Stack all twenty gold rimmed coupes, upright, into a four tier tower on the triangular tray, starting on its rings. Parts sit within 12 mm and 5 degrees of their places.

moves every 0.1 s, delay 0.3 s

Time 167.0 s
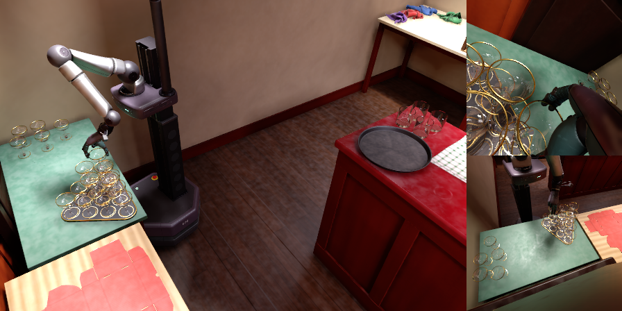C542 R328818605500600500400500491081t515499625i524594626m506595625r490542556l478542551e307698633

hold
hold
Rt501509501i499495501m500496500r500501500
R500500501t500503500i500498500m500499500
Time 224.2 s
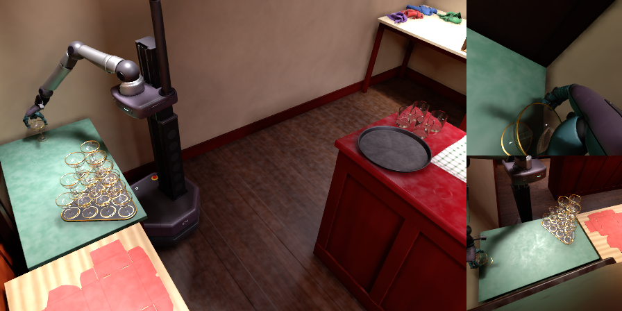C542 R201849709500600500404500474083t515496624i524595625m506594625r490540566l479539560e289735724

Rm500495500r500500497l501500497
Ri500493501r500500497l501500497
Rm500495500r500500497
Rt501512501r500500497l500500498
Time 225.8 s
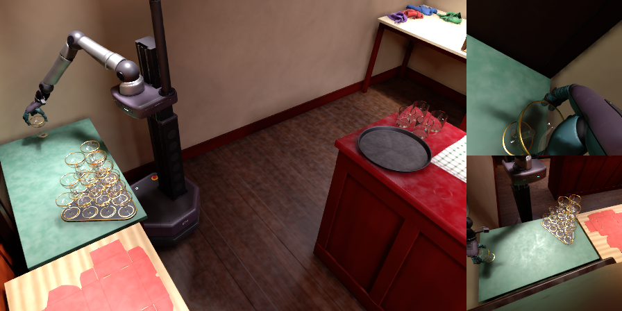C542 R211832698500600500406500465081t515499625i524595626m506595625r490541557l478541551e295712724

R546461454500491499500
R546461454500491499500
R547462453500491500500
R547463453500491500500
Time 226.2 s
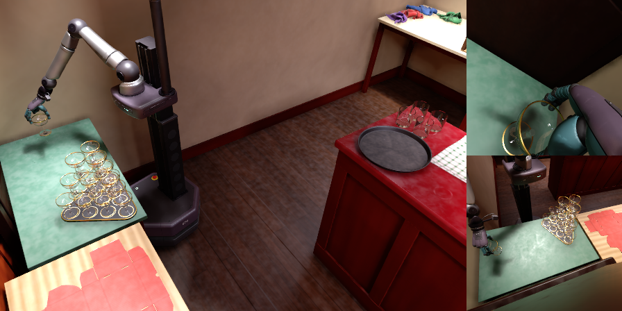C542 R226818684500600500410500456081t515499625i524595626m506595625r490543556l478542551e302696721

R547463453500491500500
R547463453500491499500
R547463453500491499500
R547464453499491499500
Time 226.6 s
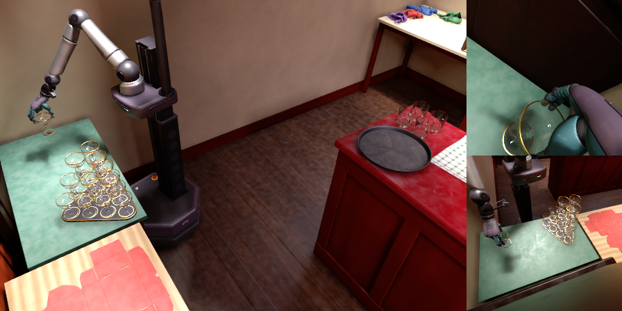C542 R241806668500600500415500447081t515499625i524595626m506595625r490543556l478542551e309683713

R547465453499491500500
R547465452499491500500
R547465452500491500500
R546466452500491500500
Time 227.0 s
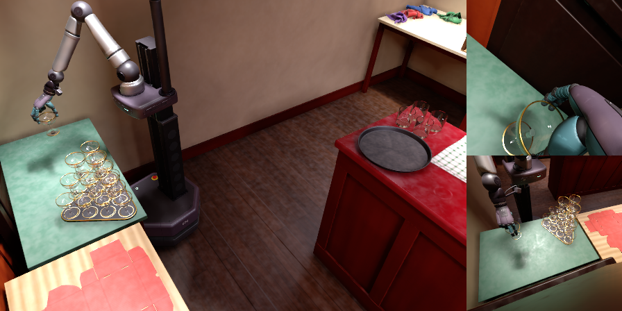C542 R254796655500600500420500439081t515499625i524595626m506595625r490543556l478542551e316674707

R546466452500491500500
R546466452500491499500
R546466452500491499500
R547466451500491499500
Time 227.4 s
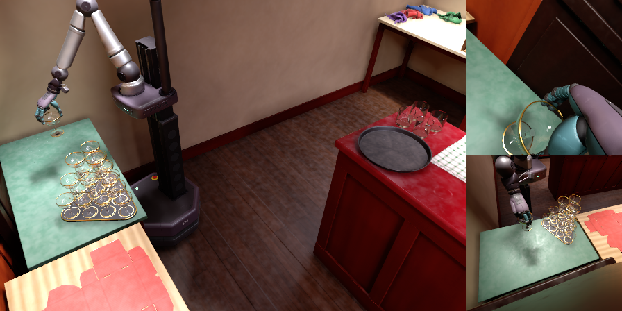C542 R271783637500600500428500431081t515499625i524595626m506595625r490543556l478542551e332662695

R547467451500491500500
R547468451499491500500
R547470451499491500500
R548473450499491500500
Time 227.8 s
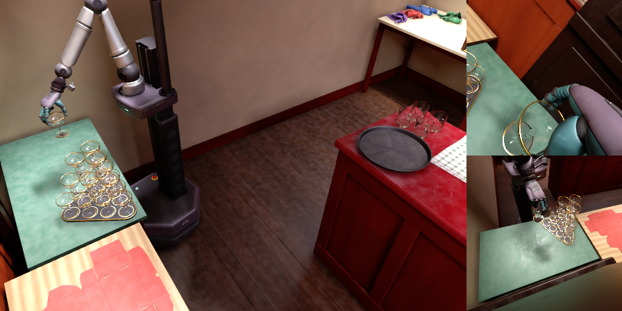C542 R284773623500600500434500425081t515499625i524595626m506595625r490543556l478542551e343657688

R549477449500491500500
R551483449500491499500
R551489449500491499500
R551495451499491499500
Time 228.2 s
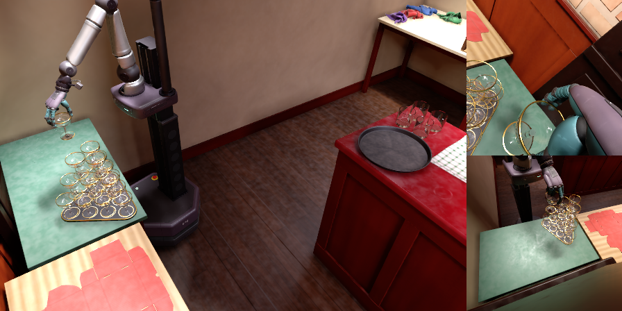C542 R302762605500600500443500418081t515499625i524595626m506595625r490543556l478542551e359654681

R549499453499492500500
R543502460499493500500
R534503468499495500500
R522503480499496500500
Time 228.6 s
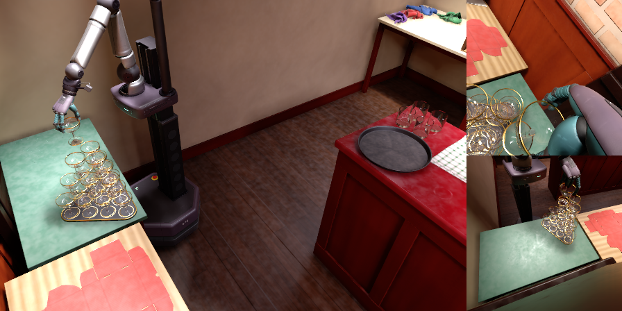C542 R318759588500600501452501412081t515499625i524595626m506595625r490543556l478542551e356655678

R512501490
R505500498500499500500
hold
hold
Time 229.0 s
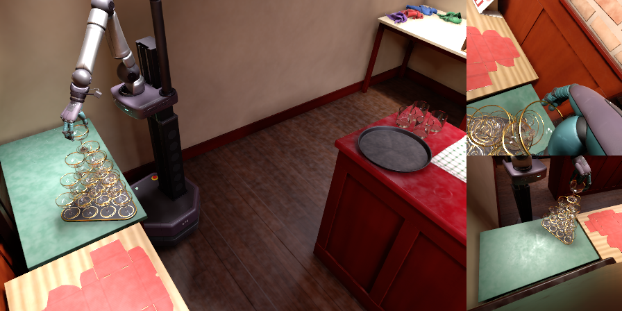C542 R329760577500600500458500409081t515499625i524595626m506595625r490543556l478542551e353655673

R500499501
hold
R499504501
R499509502
R499513503
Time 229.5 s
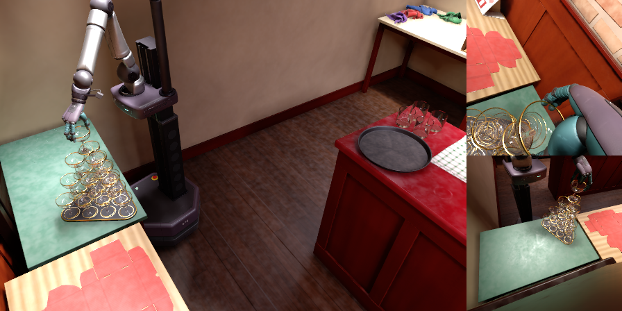C542 R330760577500600500458500409081t515499625i524595626m506595625r490543556l478542551e353656673

R499513503
R500511502
R500508502
R500505502
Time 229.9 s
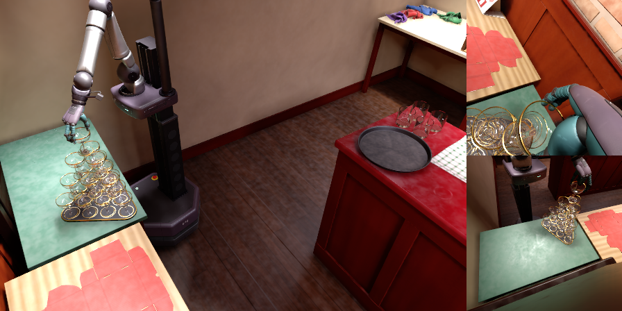C542 R330763577500600500458500409081t515499625i524595626m506595625r490543556l478542551e351656671

hold
hold
hold
Rt500508500i499495500m501496500
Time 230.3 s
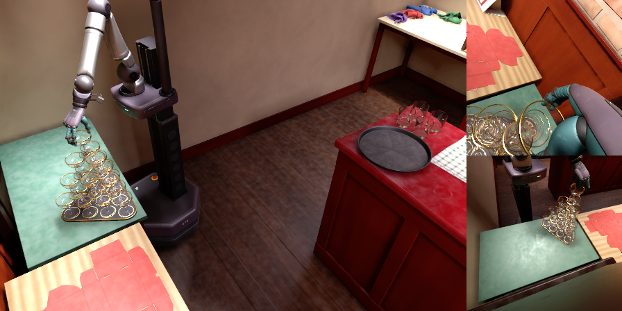C542 R330766577500600500458500409081t515499625i524595626m506595625r490543556l478542551e351656669

R499499502t500503500i500498500m500499500
Rt500499500i500501500m500501500
Rt500497500i500504500m500504500
R500499501t500496500i500504501m500505500
Rt500492499i500508499m500510500r500498504l500498504
Ri500506499r500499504l500499503
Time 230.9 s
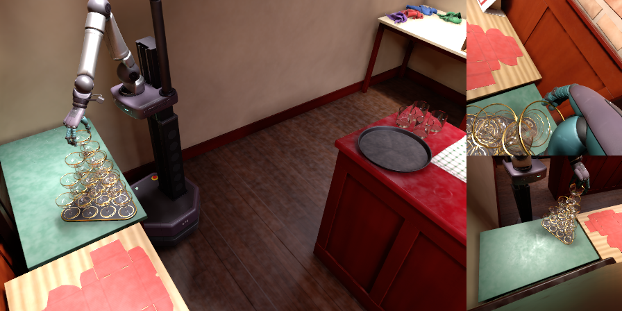C542 R329766577500600500458500409085t515497624i524597626m507596625r490543556l478542551e351656669

Rt500496499i499504499r500498507l501498505
Rl500500503
R500499502t500499500r500500503l500500503
R499499503r500500502l500500502
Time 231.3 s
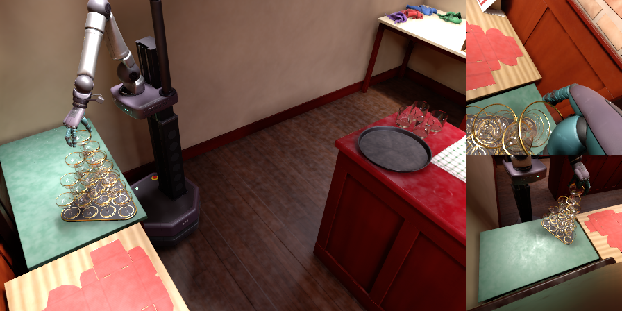C542 R329766577500600500458500409096t515489623i524605625m507606625r490541561l478540554e351656669

Rr500500502
Rl501500501
Rr500500501l501500501
R500500502
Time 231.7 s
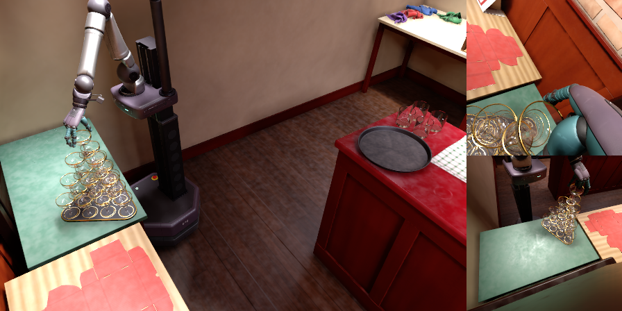C542 R329766577500600500458500409096t515488623i523604625m507606625r490540565l478540558e351656669

Rl500499501
hold
R499497502
R498492502500501499500
R494483505500502500500
R488472509500504500500
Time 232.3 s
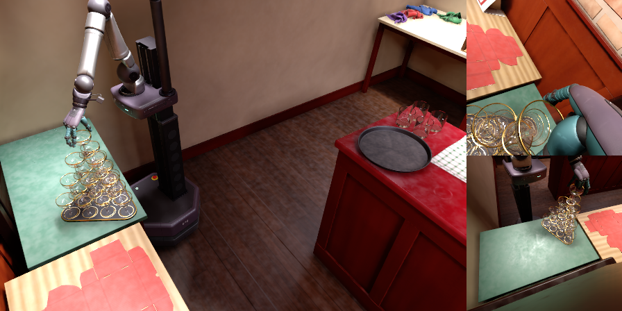C542 R329766578500600500458500409096t515488623i523604625m507606625r490540566l478539559e351656669

R479467516500505500500
R467472524500506500500
R457482531500507500500
R448492536500508500500
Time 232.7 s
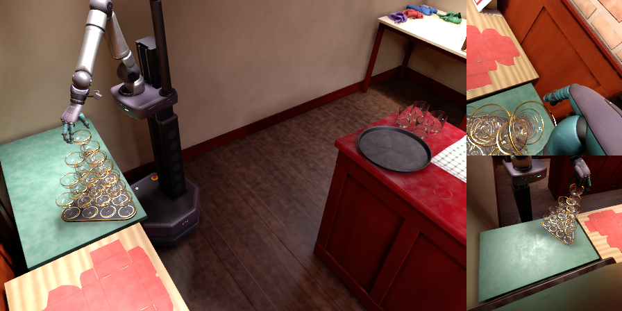C542 R327761579500600500456500410096t515488623i523604625m507606625r490540566l478539559e352656673

R443499540500508500500
R440504541500508500500
R441506541500508500500
R444506539500508500500
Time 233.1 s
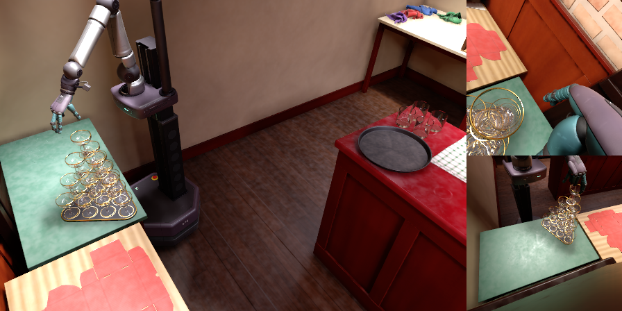C542 R310755590500600500447500415096t515488623i523604625m507606625r490540566l478539559e358655679

R451505535500508500500
R460504529500506500500e483503507
R471502522500504501500e486503507
R484501513
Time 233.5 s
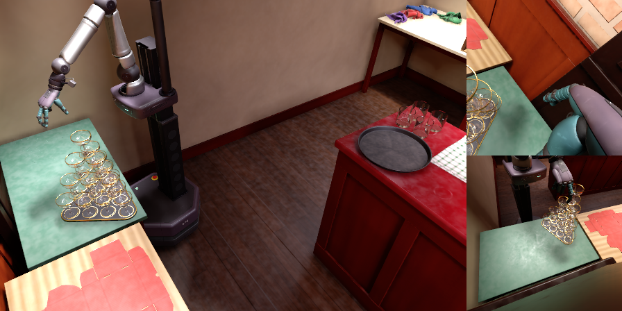C542 R292757602501600500440501420096t515488623i523604625m507606625r490540566l478539559e354655681

hold
R499500502
hold
hold
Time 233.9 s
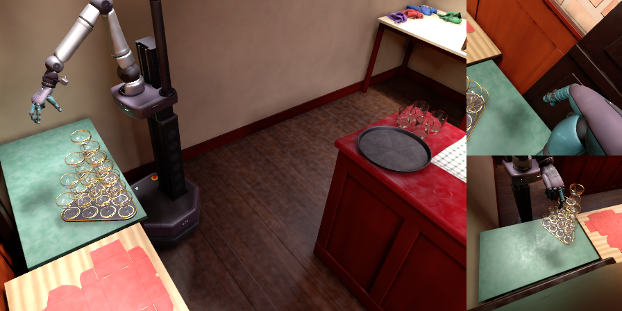C542 R284758607500600500437500422096t515488623i523604625m507606625r490540566l478539559e350656683

hold
hold
hold
hold
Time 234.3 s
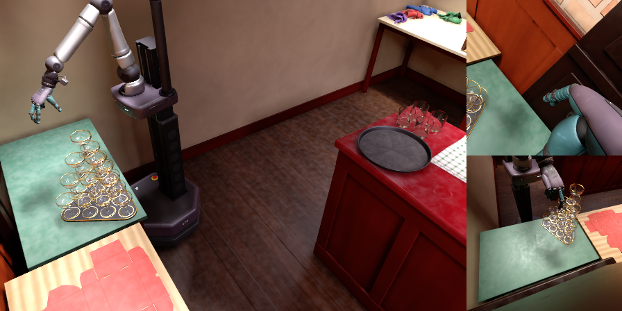C542 R284758607500600500437500422096t515488623i523604625m507606625r490540566l478539559e350656683

hold
hold
hold
hold
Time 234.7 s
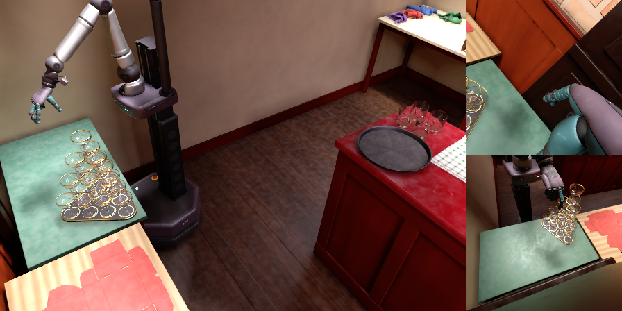C542 R284758607500600500437500422096t515488623i523604625m507606625r490540566l478539559e350656683

done
